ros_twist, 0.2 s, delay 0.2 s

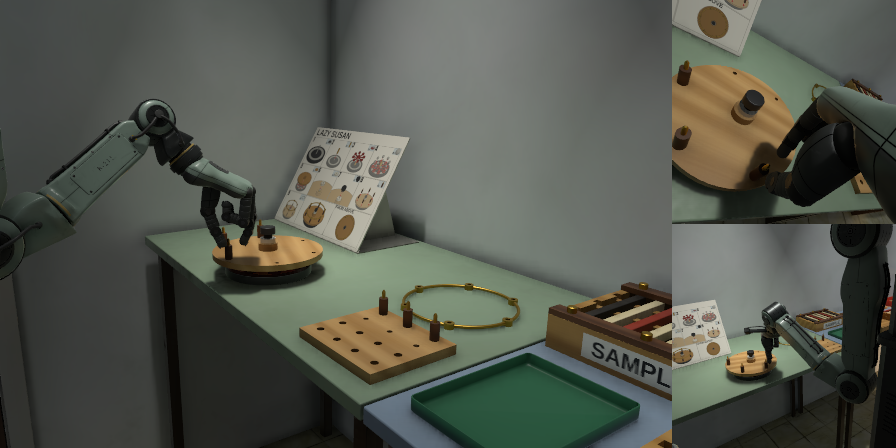R 485 17 95, 5 -3 -100, 87 -50 6, 12, tips 20 32 149, 21 74 150, 9 53 77, -13 51 69. Base. Camera -20 -947 380, 60 77 -23, 79 -62 1

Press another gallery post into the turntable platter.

twist: {linear: {x: 0.031, y: -0.227, z: 0.002}, angular: {x: 0.00, y: 0.00, z: 0.00}}
gripper: {position: 0.024}
thumb: {thumb_x: -0.001, thumb_y: 0.010, thumb_z: 0.000}
index: {index_x: 0.000, index_y: 0.000, index_z: 0.000}
middle: {middle_x: 0.001, middle_y: -0.001, middle_z: 0.005}
ring: {ring_x: 0.000, ring_y: 0.001, ring_z: 0.007}
cmd_vel: {linear: {x: 0.000, y: 0.000}, angular: {z: 0.00}}
